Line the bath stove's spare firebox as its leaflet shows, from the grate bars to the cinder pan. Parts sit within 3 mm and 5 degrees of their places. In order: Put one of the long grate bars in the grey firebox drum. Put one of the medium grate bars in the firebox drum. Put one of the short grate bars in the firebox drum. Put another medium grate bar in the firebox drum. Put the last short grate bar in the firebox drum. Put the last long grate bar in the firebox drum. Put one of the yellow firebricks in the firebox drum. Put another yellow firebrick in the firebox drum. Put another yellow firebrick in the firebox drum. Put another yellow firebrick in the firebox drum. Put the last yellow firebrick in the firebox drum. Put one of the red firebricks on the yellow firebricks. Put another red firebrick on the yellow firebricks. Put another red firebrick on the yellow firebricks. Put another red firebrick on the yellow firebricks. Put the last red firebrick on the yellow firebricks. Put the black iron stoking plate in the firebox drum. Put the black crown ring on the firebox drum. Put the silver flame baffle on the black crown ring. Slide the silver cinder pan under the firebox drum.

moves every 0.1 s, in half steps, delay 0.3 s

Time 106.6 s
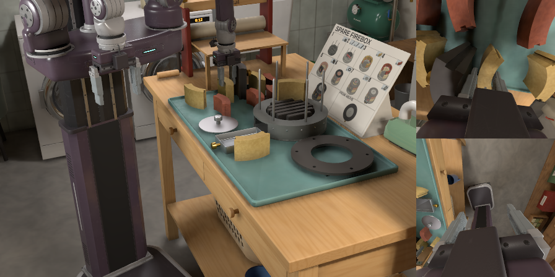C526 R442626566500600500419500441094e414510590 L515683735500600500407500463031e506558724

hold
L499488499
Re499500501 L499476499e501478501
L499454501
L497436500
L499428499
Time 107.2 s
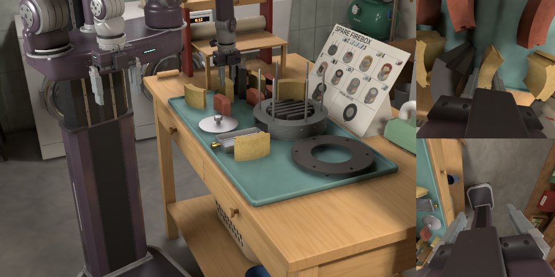C526 R442626566500600500419500441094e414510590 L515682735500600500407500463031e506557724

L499432499
L499450499
L500468500
L500484500
hold
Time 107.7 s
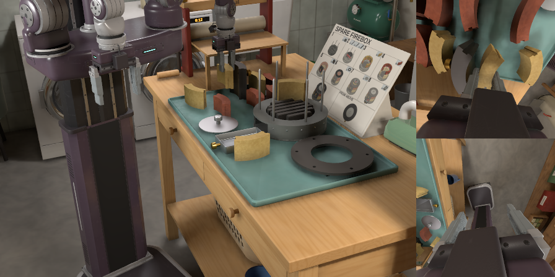C526 R442626566500600500419500441094e413510590 L514667735500600500407500463031e503543720

L499496499
hold
L499494499
L499482499
L500468497
L503444495
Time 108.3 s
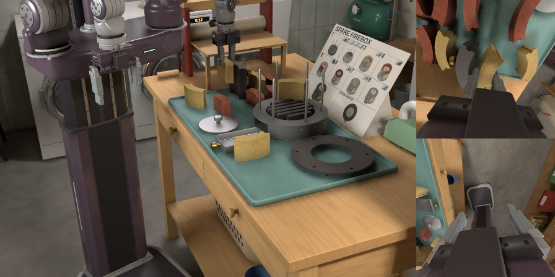C526 R442625566500600500419500441094e413510590 L515663735500600500407500463031e502540719

L508422491
L519408483
L531408472
L546418462
L559430452
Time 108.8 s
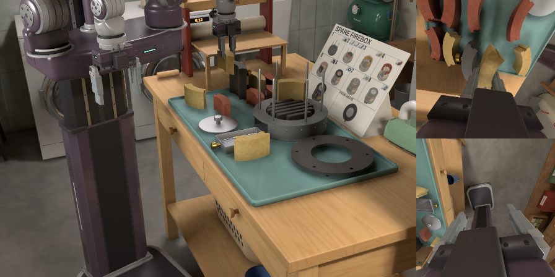C526 R442625566500600499419500441094e413510590 L516652734500600500407500463031e500530713

L568446444
L574462439
L577476437
L579484435
L579492435
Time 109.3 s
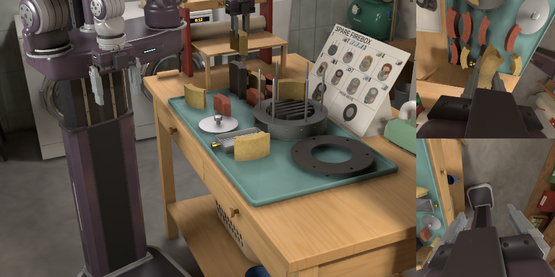C526 R442626566500600499419500441094e413510590 L529632723500600500407500463031e500518697

L580494434
L580496434
L580496434
L579496435500498500500
L579496435
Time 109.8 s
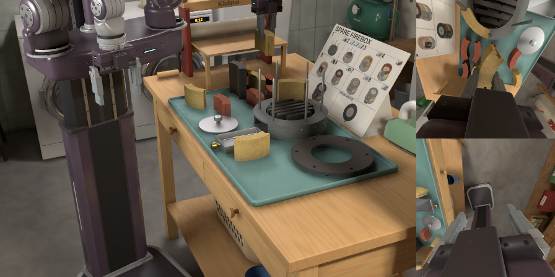C526 R442626566500600500419500441094e413510590 L551629706499600500407499463031e510519687

L580496434
L579496435
L573496441
L565496447
L546496462
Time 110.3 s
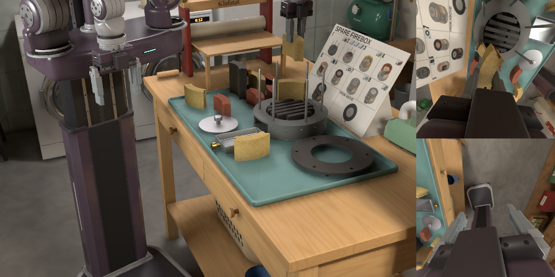C526 R442626566500600500419500441094e413510590 L573629688498600501408499462031e523527678

L527496476
L511494488
hold
hold
hold
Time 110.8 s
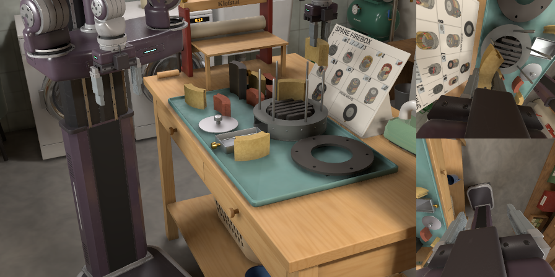C526 R443626566500600500419500441094e413510590 L589629676499600500408499462031e531535672

hold
hold
hold
L494494502
hold
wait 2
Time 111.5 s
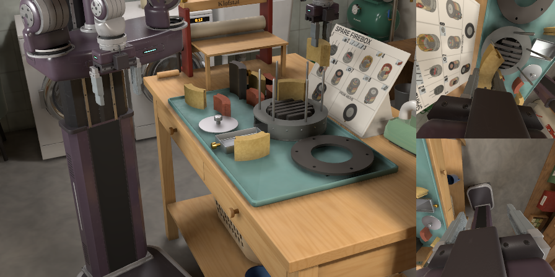C526 R442626566500600500419500441094e413510590 L589629675499600500408499462031e531535671

hold
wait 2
L496500501499500499500
L496508501499500496500
L494512500
L496512501
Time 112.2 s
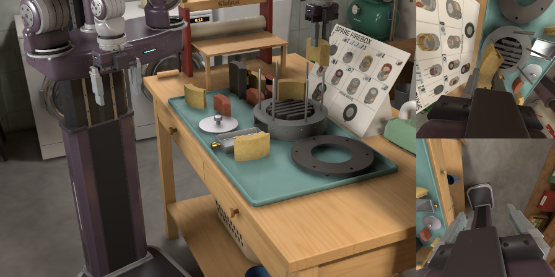C526 R442626566500600500419500441094e413510590 L589629675499600500408499462031e531535671

L496514501
L497518500
L497536500
L496554501
L496568501
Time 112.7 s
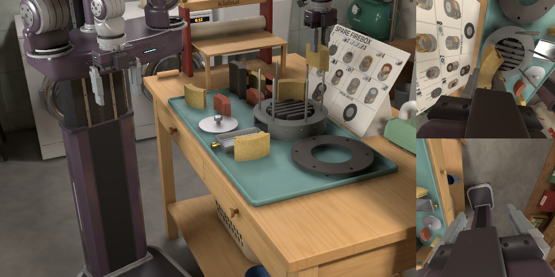C526 R442626566500600500419500441094e413510590 L589634675501600500408501462031e532536672

L497576500
L494578500
L494576500
L497562500
L496548501
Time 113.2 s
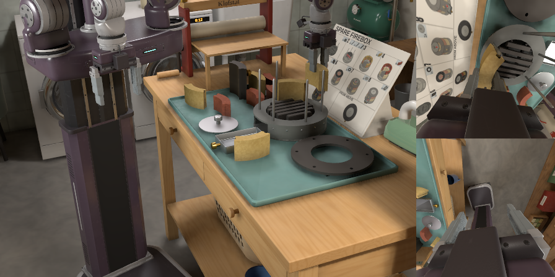C526 R442626566500600500419500441094e413510590 L589653675501600500408500462031e537547672

L496528501
L494514500
hold
L496496501
hold
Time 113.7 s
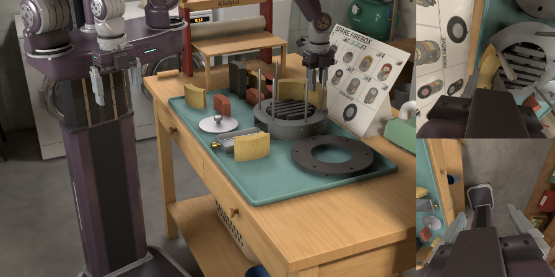C526 R442626566500600500419500441094e413510590 L589668675501600500408501462031e541559673

hold
L497498500500500500515
hold
hold
hold
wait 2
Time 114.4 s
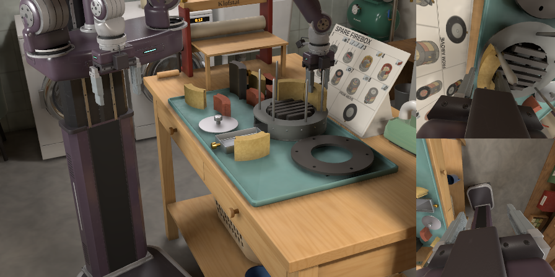C526 R442626566500600500419500441094e413510590 L589668675501600500408501462046e541560672

L497482500
L496464498
L492440494500492500500
L484420485500484500500
L465416467499478501500
L449424449499470501500
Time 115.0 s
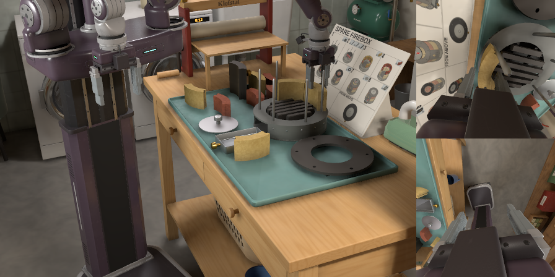C526 R442626566500600500419500441094e413510590 L589664675501600500408501461046e541557672

L436442437500464503500
L429458429500462503500
L425470425499458501500
L422478422499454501500
L421488423500452503500
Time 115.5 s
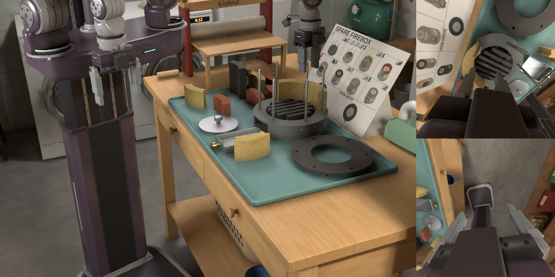C526 R442626566500600500419500441094e413510590 L577645663501600500422501438046e531537666

L421494423500452503500
L420498422499452501500
L420504422499450501500
L420510422497450503500
L421518423497452503500
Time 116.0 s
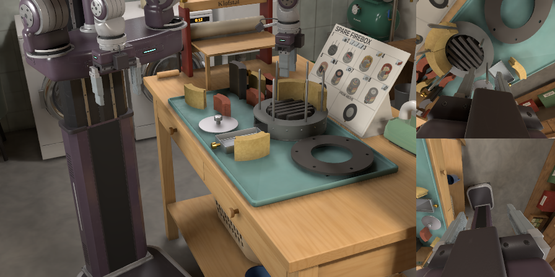C526 R442626566500600500419500441094e413510590 L557641642501600501455501411046e520527653

L425530425499454501500
L429542429499458501500
Re499500501 L436558437499460501500e500538433
L445574447497464500500
L460584464497470500500
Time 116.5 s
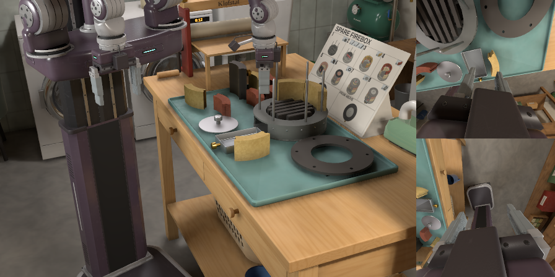C526 R442626566500600500419500441094e413510590 L537647621501600501499501400046e512526638

L474582480497476500500
L485564492497484500500
L492540497497492500500
L494518500
hold
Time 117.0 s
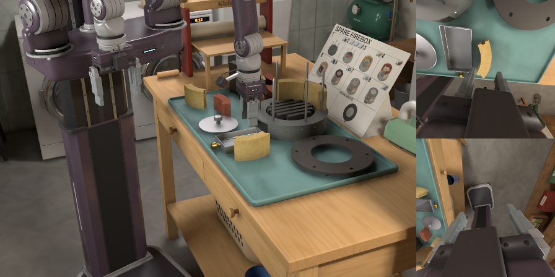C526 R442626565500600500419500441094e413510590 L526667610500600501527501404046e514541622

hold
L499498501
hold
hold
hold
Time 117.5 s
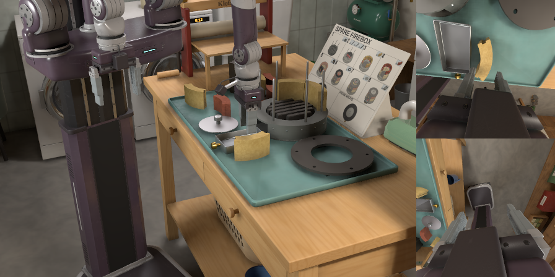C526 R442626566500600500419500441094e413510590 L526671610500600500529500404046e515546620

L501500501
hold
L499498501
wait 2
L501510504
L505522506
L507534507500498500500
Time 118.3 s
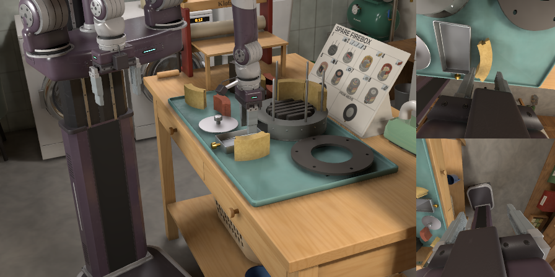C526 R442626566500600500419500441094e413510590 L526671610500600500529500404046e515546621

L507542505
L504538504500500500500
L500526503
L499512501
hold
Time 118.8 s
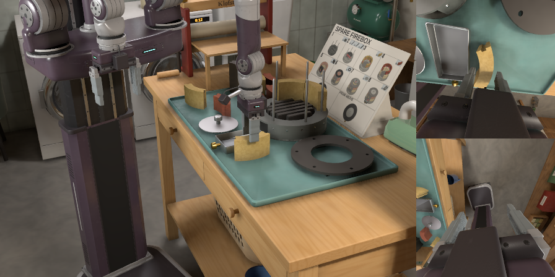C526 R442626566500600500419500441094e413510590 L528680611500600500530500405046e518554620

L497498500
hold
L499498501
hold
L499498501500500500460
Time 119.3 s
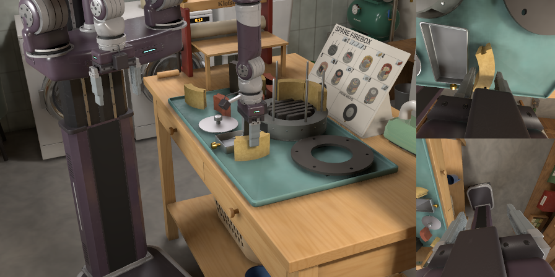C526 R442626566500600500419500441094e413510590 L528683611500600500530500405046e519557619

L499498501500500500460
L499498501500500500465
hold
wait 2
L499490501
L499476501
